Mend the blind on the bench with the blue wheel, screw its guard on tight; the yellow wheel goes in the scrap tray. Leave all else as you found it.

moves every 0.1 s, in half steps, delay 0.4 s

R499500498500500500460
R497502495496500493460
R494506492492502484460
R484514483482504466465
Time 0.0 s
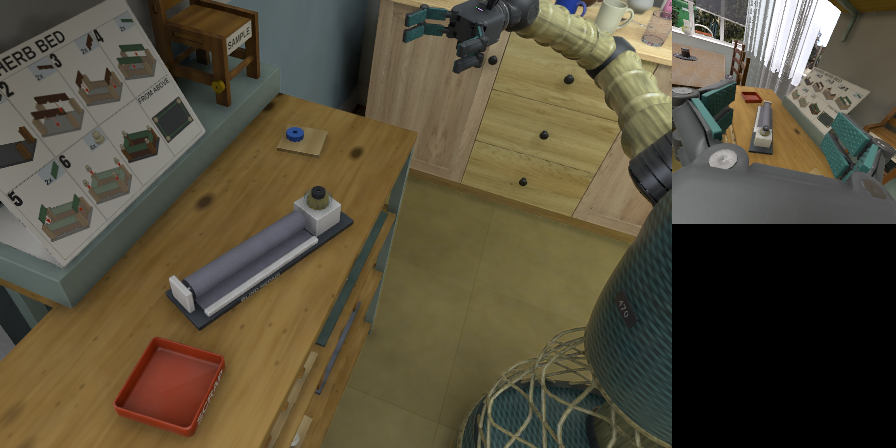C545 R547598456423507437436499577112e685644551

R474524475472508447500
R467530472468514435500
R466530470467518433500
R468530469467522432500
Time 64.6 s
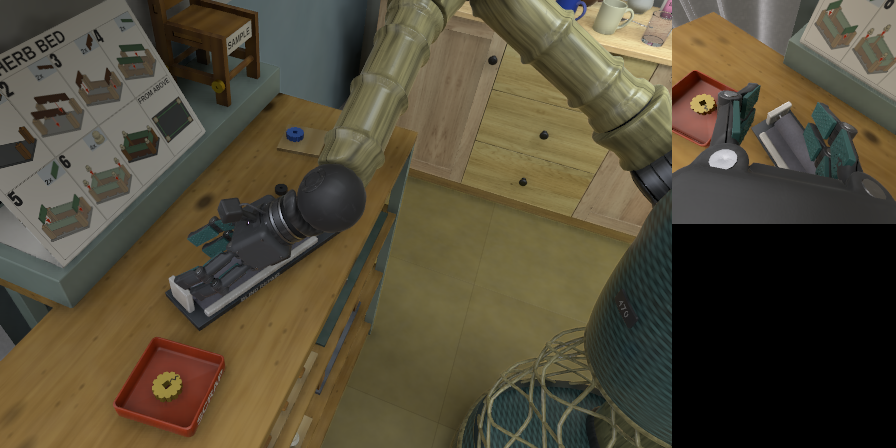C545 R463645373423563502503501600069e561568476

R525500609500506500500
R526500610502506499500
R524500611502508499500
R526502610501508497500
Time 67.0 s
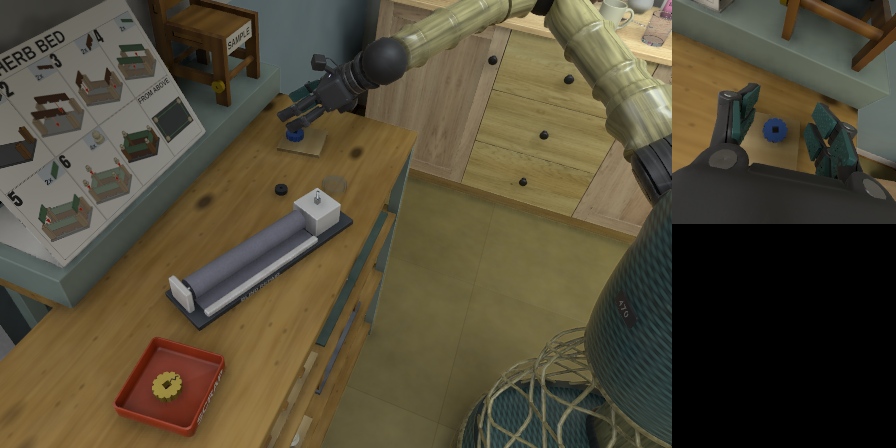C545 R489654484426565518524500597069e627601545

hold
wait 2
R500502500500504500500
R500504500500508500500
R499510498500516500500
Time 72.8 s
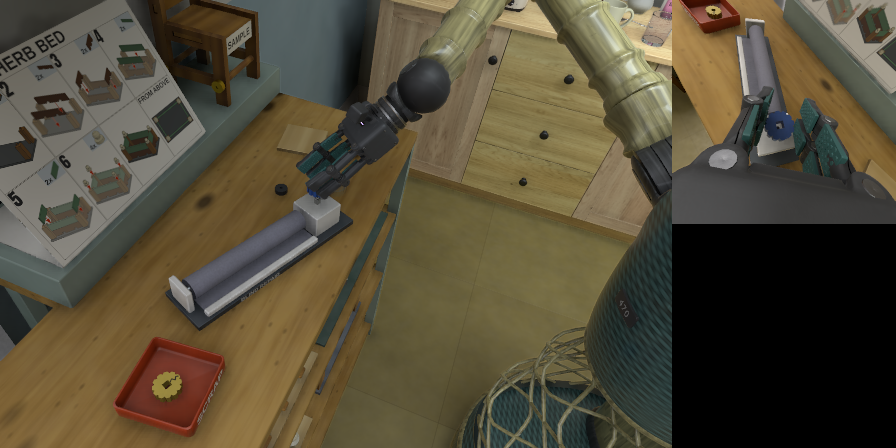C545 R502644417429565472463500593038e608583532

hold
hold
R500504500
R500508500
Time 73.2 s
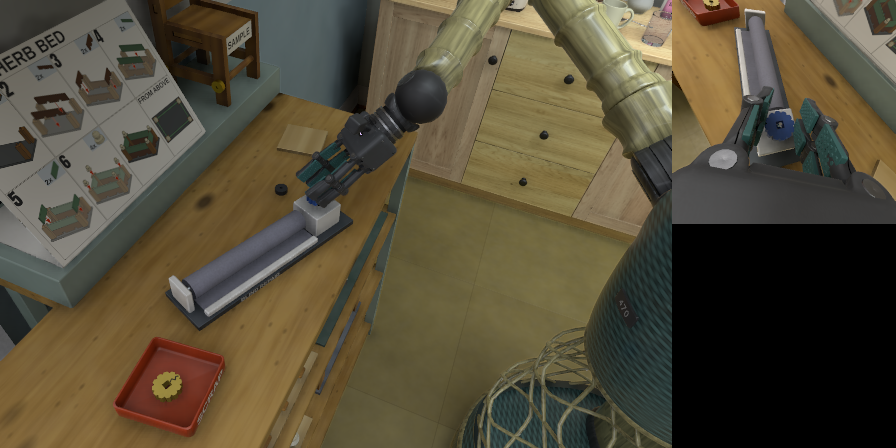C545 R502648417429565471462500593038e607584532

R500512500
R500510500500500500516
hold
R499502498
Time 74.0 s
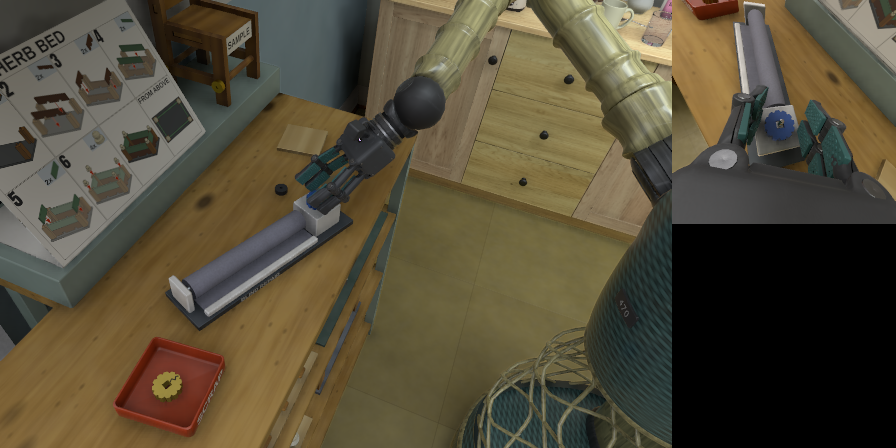C545 R502651417429565471463500593054e607585532

R501474502
R505458513500504500500
R511450530500510500521e534498514
R519466558500520500500e548514527
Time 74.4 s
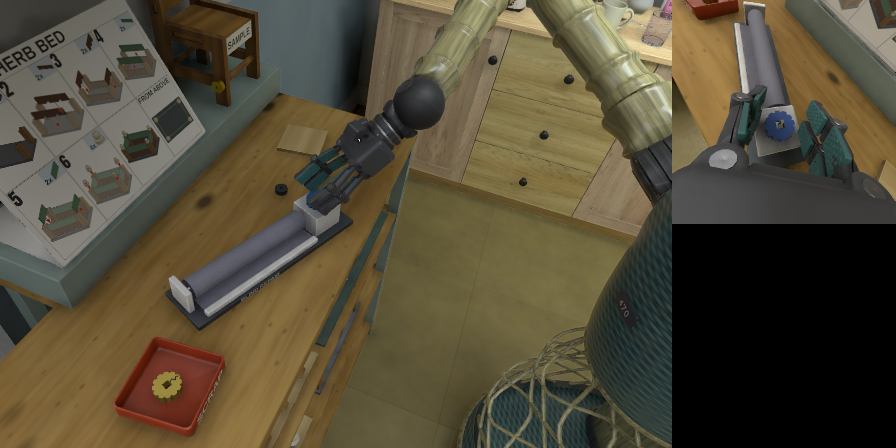C545 R502650417429565471463500593054e607585532

R526490584501528497500e554530535
R530510592501532497500
R528526587501532497500
R521550561501526497500
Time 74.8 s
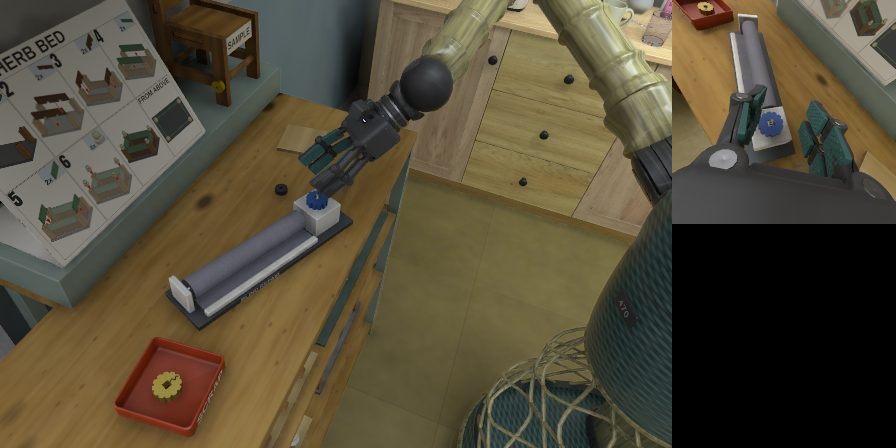C545 R504642424427565477470500595070e614585535

R511564535502518499500
R504558516502512499500
R502536504
R502516499
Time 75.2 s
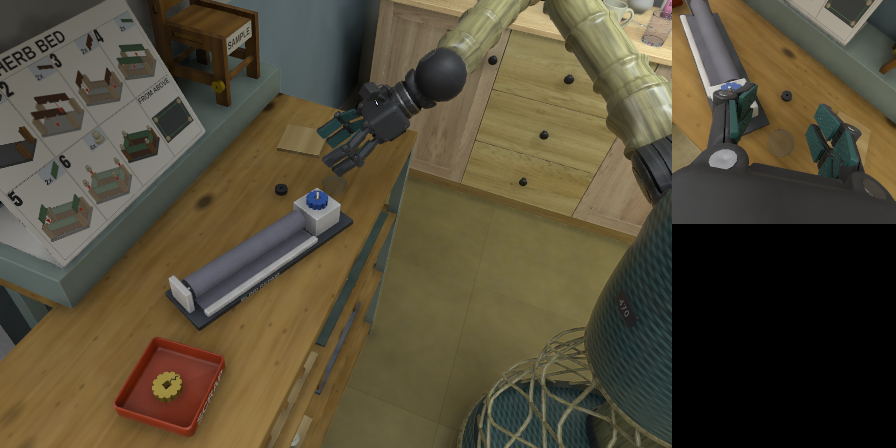C545 R510647441425566493491501600075e624594542

R501504497
hold
hold
R500508500
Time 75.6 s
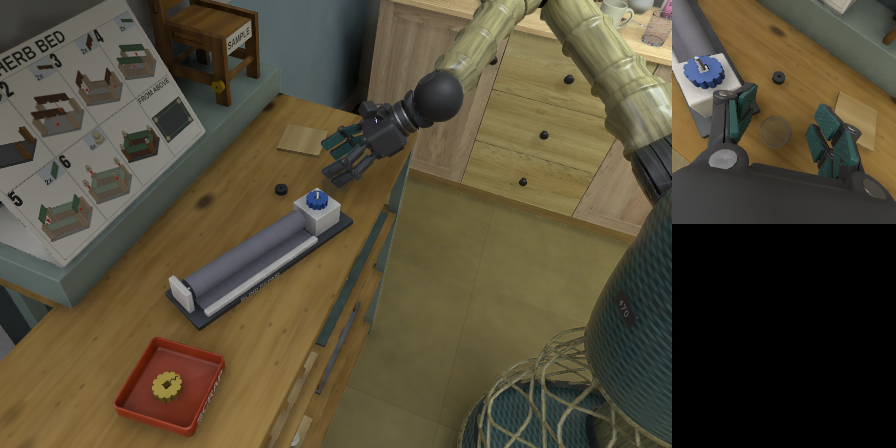C545 R511656444425566497496500600075e622596543

R500518500
R500530500
R500538500
R500532500
R502522499
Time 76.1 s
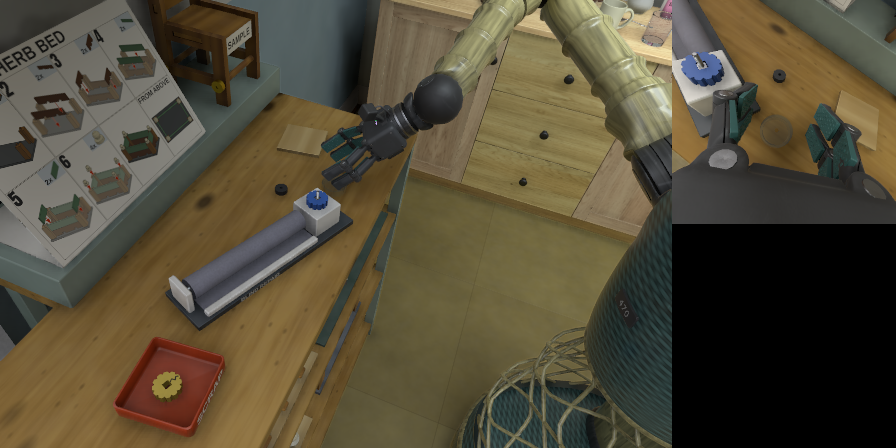C545 R511657444425566497496500600075e622597542

R501510497
hold
hold
R500500500500500500472
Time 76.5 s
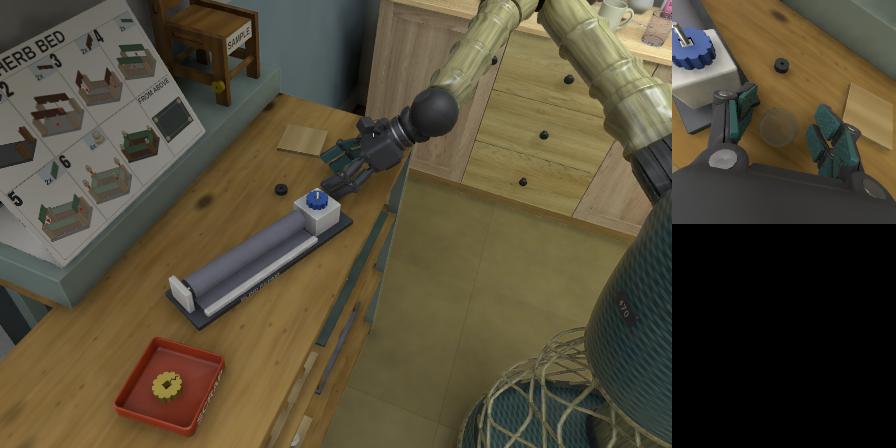C545 R511664444425566497496500600075e620599543

hold
hold
hold
hold
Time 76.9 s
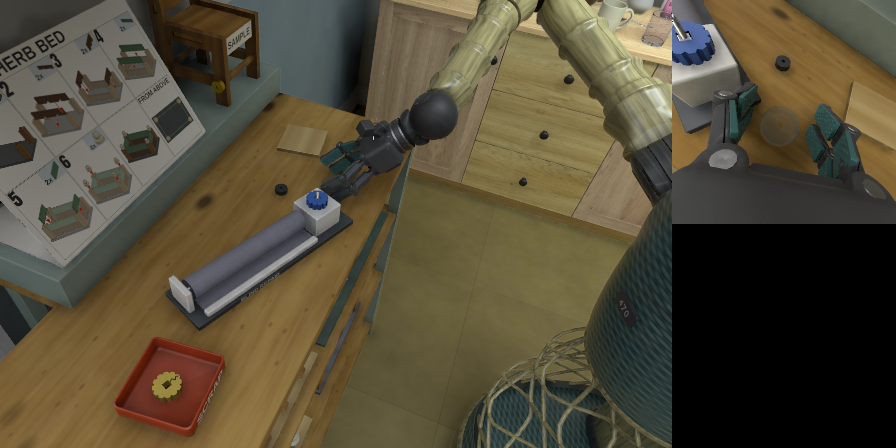C545 R510665444425566497496500600073e620599542

hold
R502486499
R502468499
R499440498
R497418495
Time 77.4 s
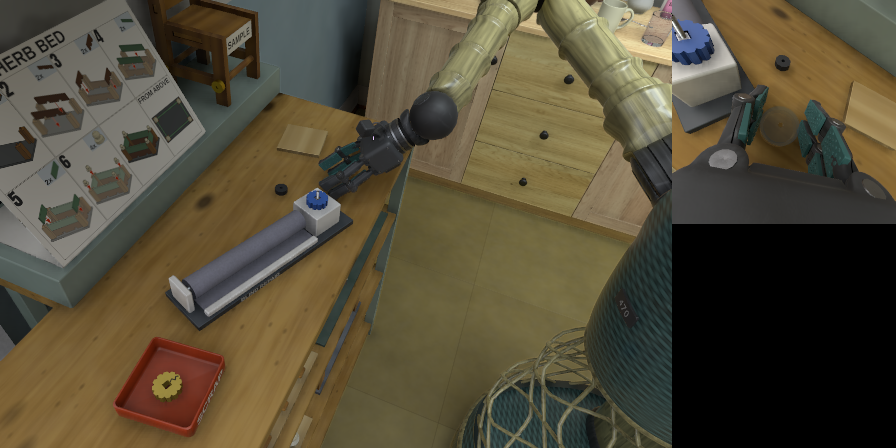C545 R510665444425566497496500600051e620599542

R493406479
R489412458
R478440428e444432453
R470474408
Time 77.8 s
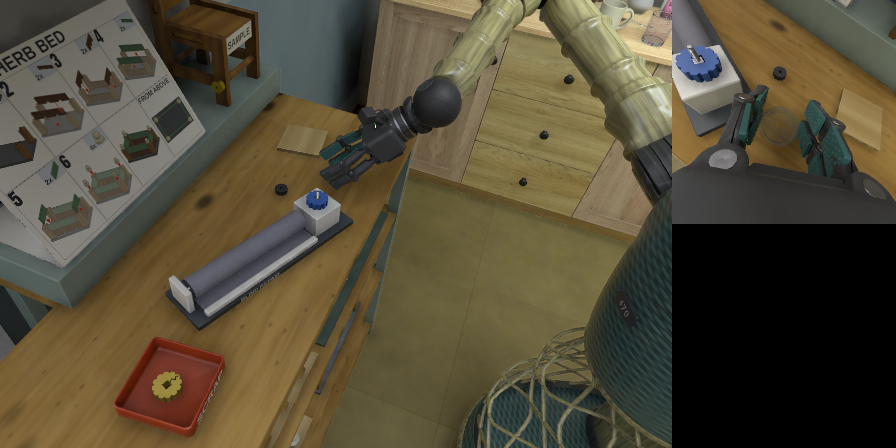C545 R510653444425566497496500600051e622595542

R468502404
R471514414
R482522444
R493524474
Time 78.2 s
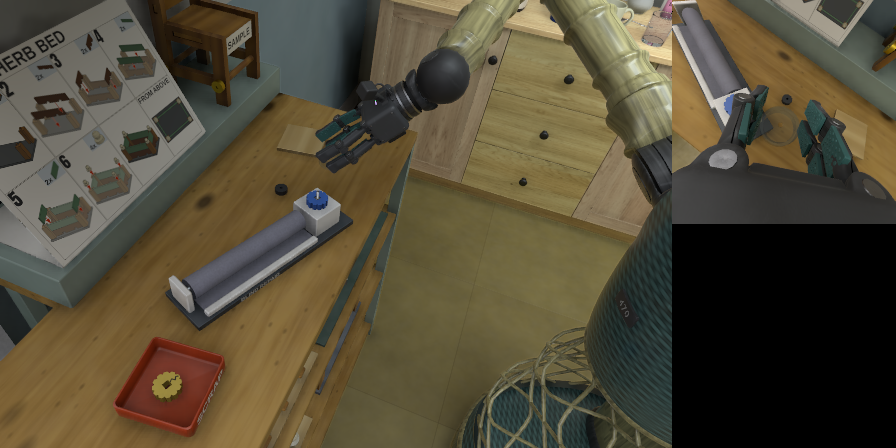C545 R506640430426567497496500600051e612581532

R500516496
hold
hold
hold
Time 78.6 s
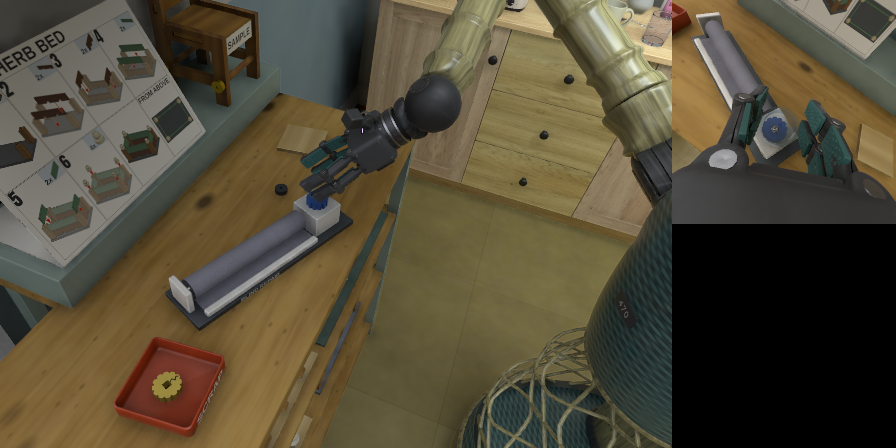C545 R502645417425567497496500600051e599574522

R501506497
R501512497
R499512498
R500510500
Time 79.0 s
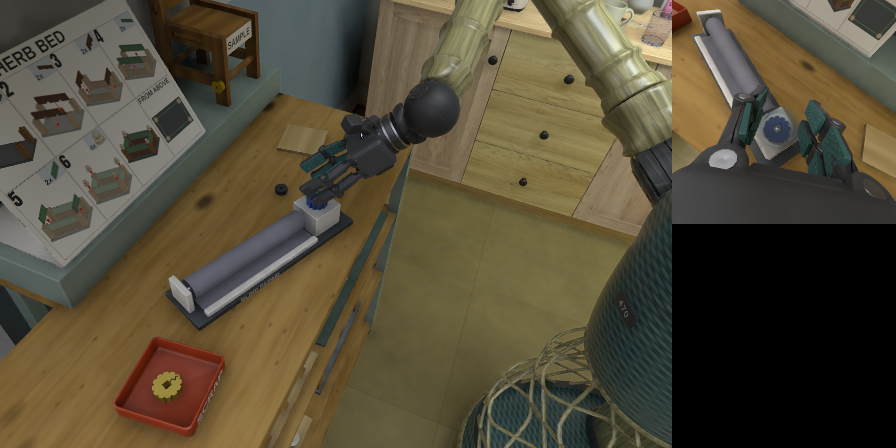C545 R502645417425567497496500600051e599575522

hold
hold
hold
hold
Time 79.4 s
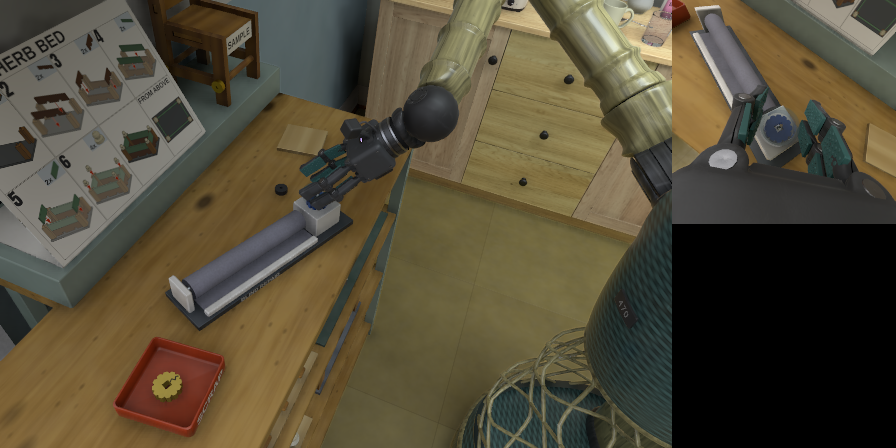C545 R502648417425567497496500600051e598576522

R499506498
R499512498
R500514500
R500512500500500500515
R500508500
hold
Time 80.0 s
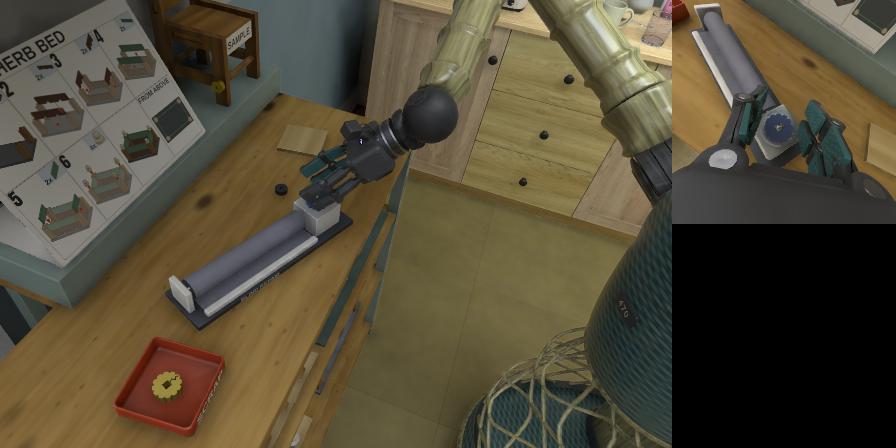C545 R502649417425567497496500600051e597576522

R502500499
hold
hold
hold
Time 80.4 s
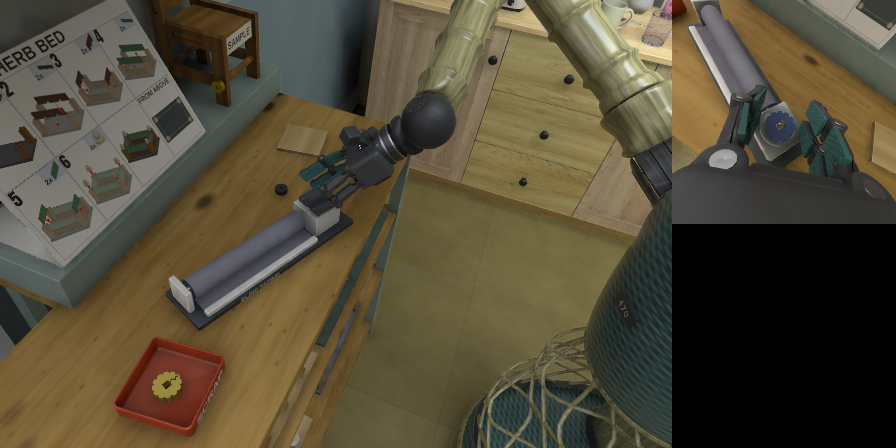C545 R502651417425567497496500600066e596577522

R499486498
R500470500
R497452504509492495500
R491440509519482490500
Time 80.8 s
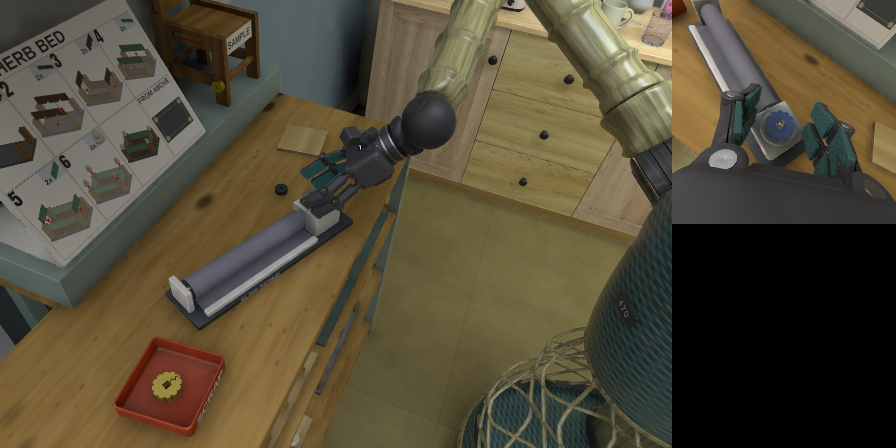C545 R502651417425567497496500600066e596577522

R485452515530470484500
R483474520537462481483e512470489
R481492524538458478500e503480489
R479498525537456476500e498484488
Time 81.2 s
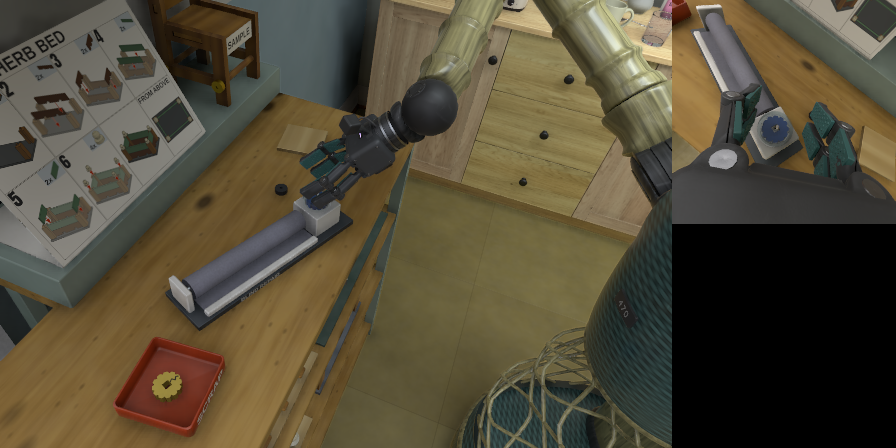C545 R501642418428569497489493599066e600571522

R480500522535454477500e492490489
R480500522534452478500
R481500524531450477500
R481502524529450478500
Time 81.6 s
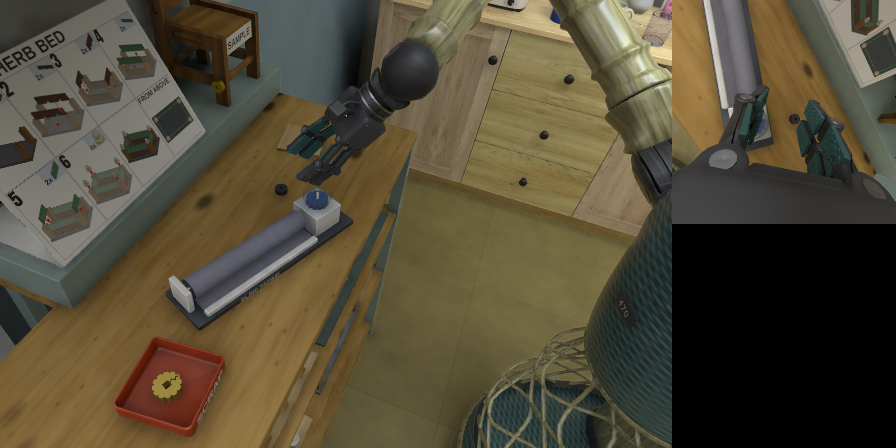C545 R497639423441580497458472586049e602566519

R483500523526448477500
R483500523524446476500
R480504522522446477500
R480508522520446478500
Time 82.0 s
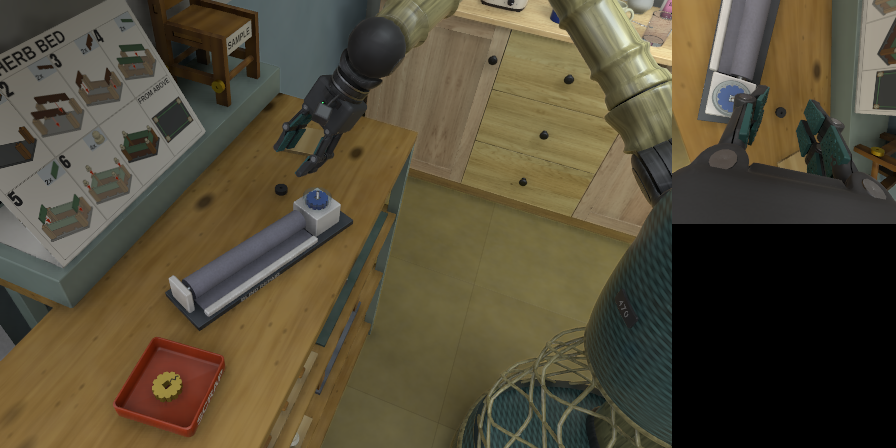C545 R493639428456590498426465557049e599566517

R483512523517444477500
R483516520513444477500
R485528519511444478500
R488540515509444477500
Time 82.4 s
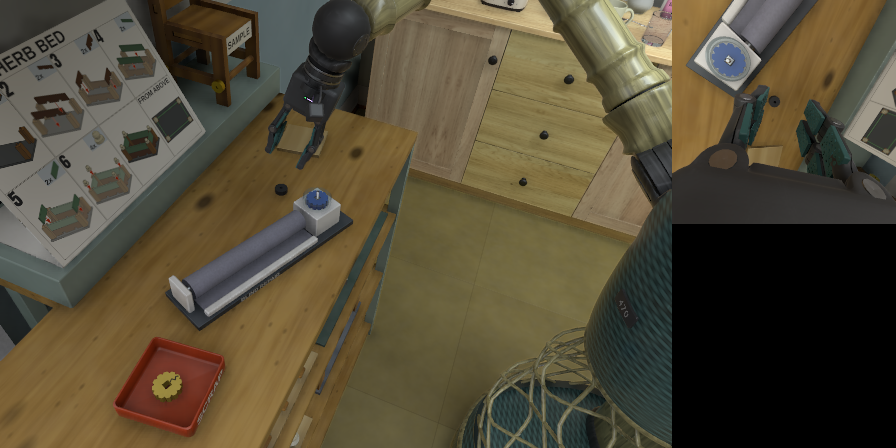C545 R489640433473596499405473518049e593568514

R491558509507450478500
R496572505505458484500
R501564502503470489500
R502540499501482493500
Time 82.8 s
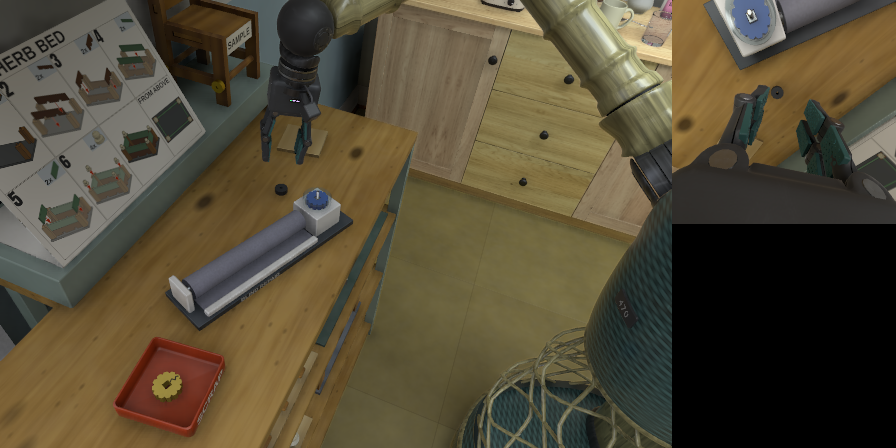C545 R485646437490600499404490475049e586573512

R502516499
R499504498500498500500
R500500500
hold
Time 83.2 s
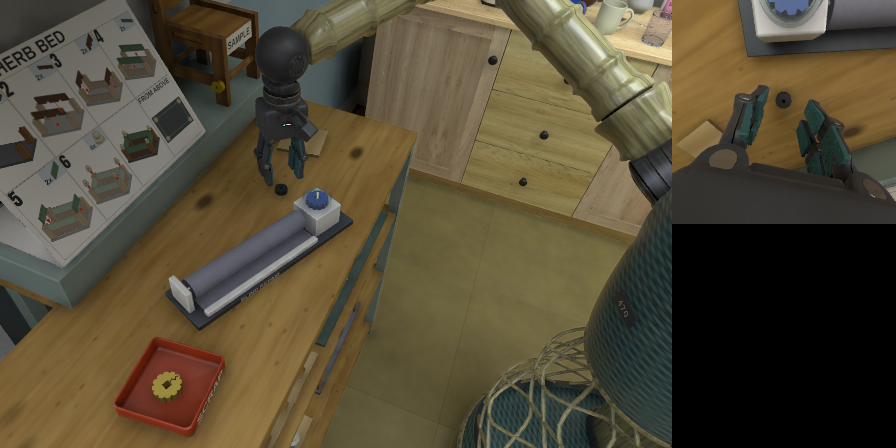C545 R485658438500600500412500453049e580579510

hold
R500508500
R500518500
R500530500
R499536498
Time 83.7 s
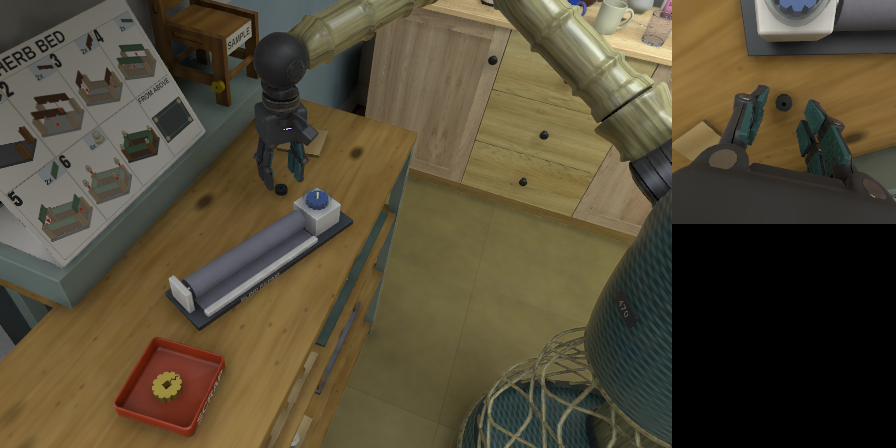C545 R485659438500600500412500452049e579580510

R499532498
R502522499
R502510499
hold
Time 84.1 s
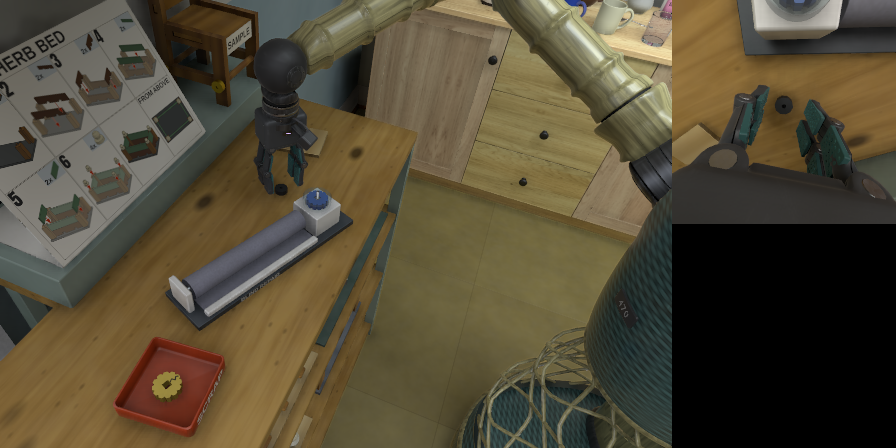C545 R485664438500600500412500453049e578582510

hold
R502498499500500500460
R502498499500500500460
R500498500500500500460
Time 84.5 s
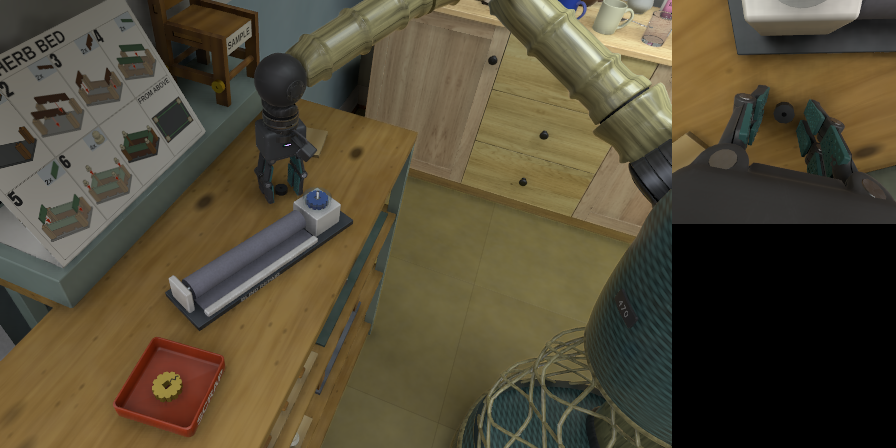C545 R485668438500600500412500453049e578583510

R499500498500500500472
hold
hold
hold
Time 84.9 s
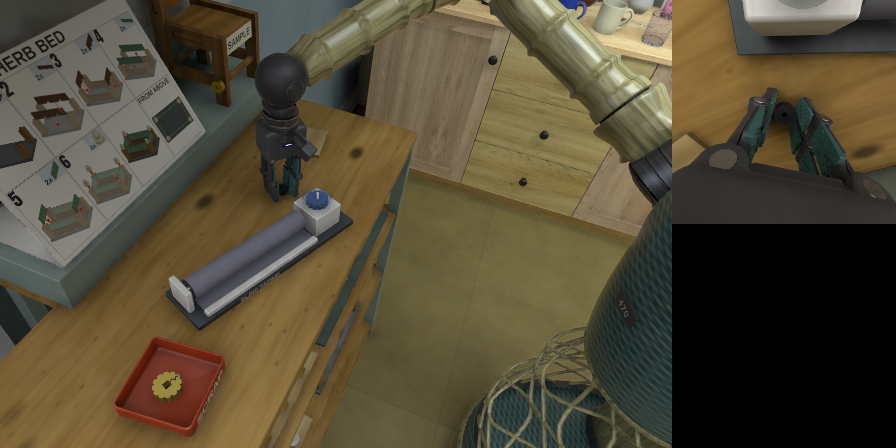C545 R485668438500600500412500453021e578583511

R500486500
R500470500500494500500
R502456499500478500500
R501450497500460500500
R500448500500448500500
R500448500500444500500
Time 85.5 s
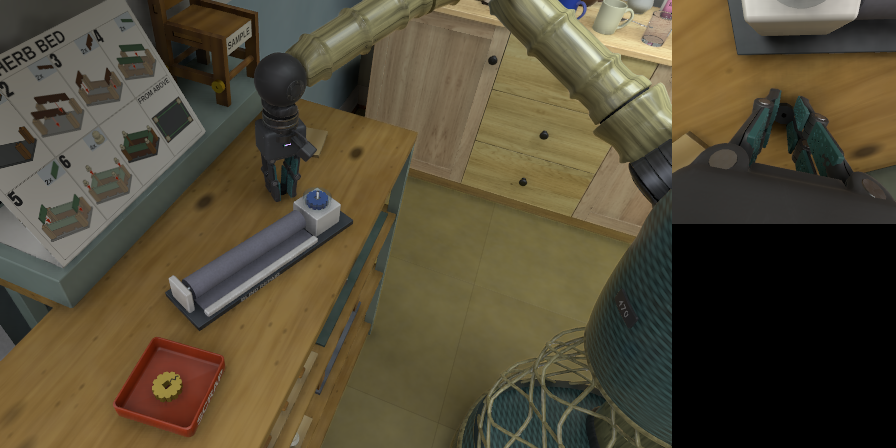C545 R485666438500600500412500452020e578582511

R503450496500444500500
R506454490500444500500
R510462485502442499500
R516470483502442499500
